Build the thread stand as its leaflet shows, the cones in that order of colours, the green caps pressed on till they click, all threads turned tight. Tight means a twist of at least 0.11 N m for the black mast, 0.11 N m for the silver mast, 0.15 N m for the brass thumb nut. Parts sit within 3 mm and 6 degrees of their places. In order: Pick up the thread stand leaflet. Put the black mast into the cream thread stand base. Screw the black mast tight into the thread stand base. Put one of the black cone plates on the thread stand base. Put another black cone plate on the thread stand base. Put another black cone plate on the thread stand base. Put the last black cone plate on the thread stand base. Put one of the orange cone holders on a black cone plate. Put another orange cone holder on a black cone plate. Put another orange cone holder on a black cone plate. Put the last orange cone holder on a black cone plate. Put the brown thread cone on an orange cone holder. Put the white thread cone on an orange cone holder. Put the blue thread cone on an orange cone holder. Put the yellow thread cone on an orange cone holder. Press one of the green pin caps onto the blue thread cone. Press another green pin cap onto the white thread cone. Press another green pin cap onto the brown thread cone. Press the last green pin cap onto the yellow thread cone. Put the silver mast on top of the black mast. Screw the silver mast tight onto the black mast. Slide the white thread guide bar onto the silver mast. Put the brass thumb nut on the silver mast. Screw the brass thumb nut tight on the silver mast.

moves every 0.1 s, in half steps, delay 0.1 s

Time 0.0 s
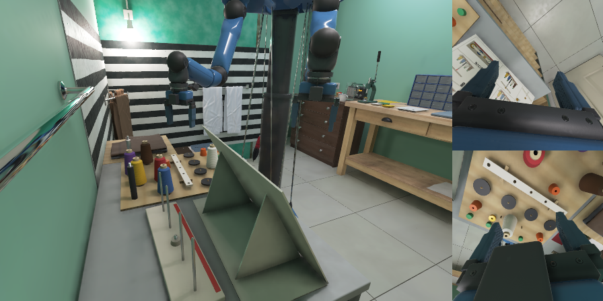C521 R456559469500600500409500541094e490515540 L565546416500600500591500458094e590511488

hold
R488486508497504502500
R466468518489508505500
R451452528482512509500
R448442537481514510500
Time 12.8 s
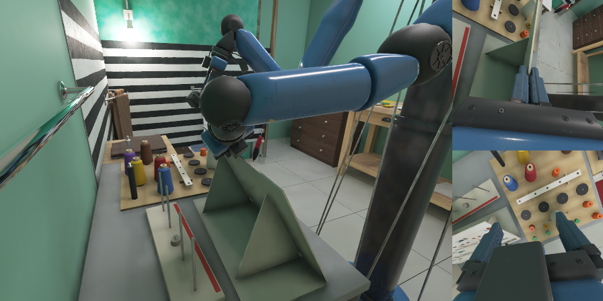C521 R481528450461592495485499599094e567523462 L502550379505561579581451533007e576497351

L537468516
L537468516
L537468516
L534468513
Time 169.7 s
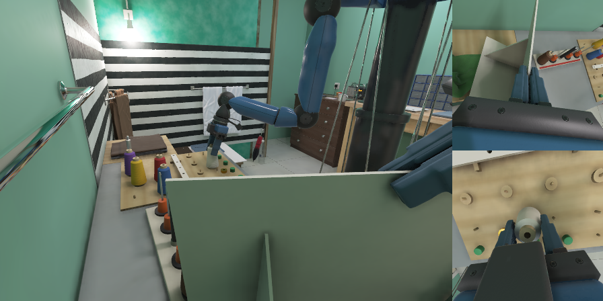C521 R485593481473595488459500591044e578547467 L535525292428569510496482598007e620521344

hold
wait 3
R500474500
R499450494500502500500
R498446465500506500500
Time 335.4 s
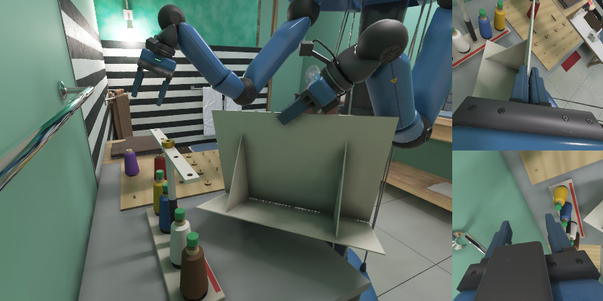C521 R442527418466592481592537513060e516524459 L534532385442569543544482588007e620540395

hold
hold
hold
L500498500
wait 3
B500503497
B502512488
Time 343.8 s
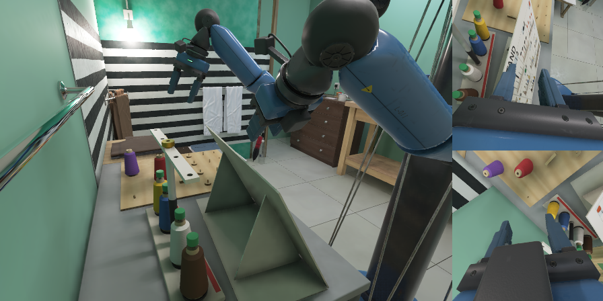C521 R463527436461592496590537476060e547524445 L520533359477569569592492538040e599528339

L559488460491502526500
L533494478494502515500
L510498494
L500500500500500500500
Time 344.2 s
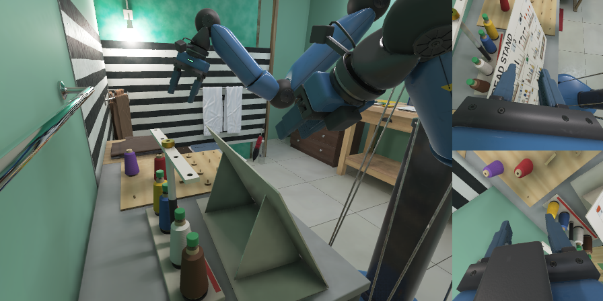C521 R463527436461592496590537476060e547524445 L530530352467568565592509538040e611536338

hold
hold
L502500501
hold
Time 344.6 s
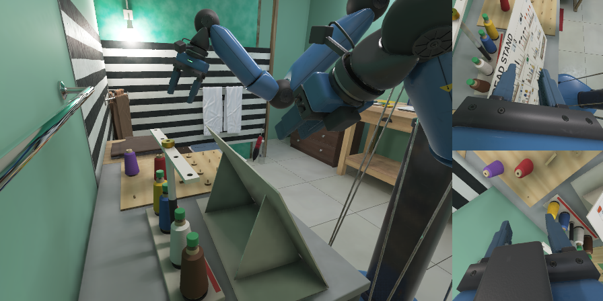C521 R463527436461592496590537476060e547524445 L530531352467568565592509538040e611536338

hold
hold
hold
hold
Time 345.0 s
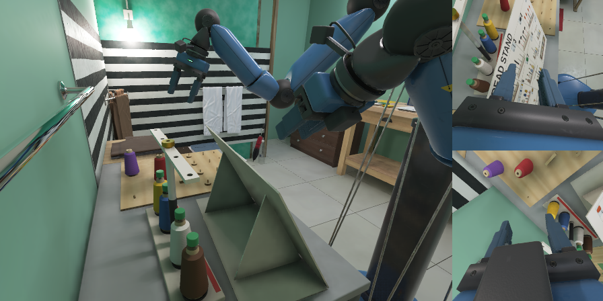C521 R463527436461592496590537476060e547524445 L530531352467568565592509538040e611536338

hold
hold
hold
hold
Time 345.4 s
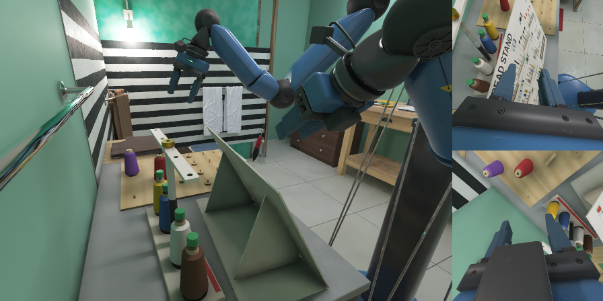C521 R463527436461592496590537476060e547524445 L530531352467568565592509538040e611536338

done
